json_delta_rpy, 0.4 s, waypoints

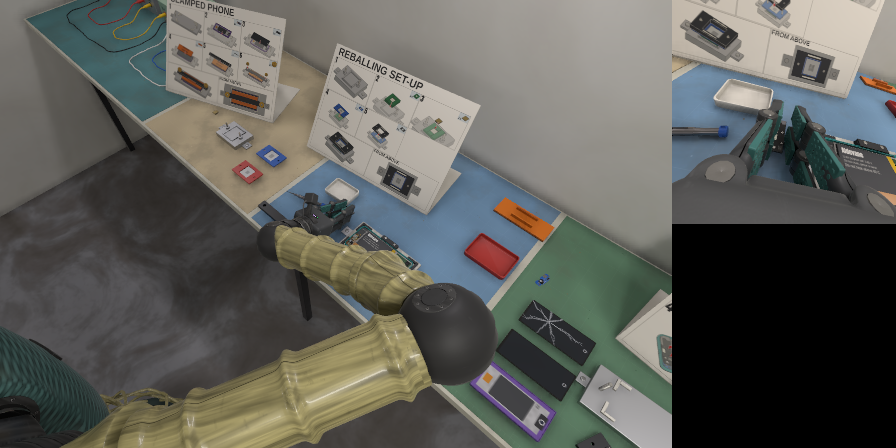R 788 -285 34, 87 -28 -41, -31 -95 0, 14. Base. Camera 218 -550 856, 52 26 -81, 44 -90 -1

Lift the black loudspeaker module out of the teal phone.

{"arm": {"position": {"x": -0.1, "y": 0.4, "z": -1.7}, "grip": 0.11}}
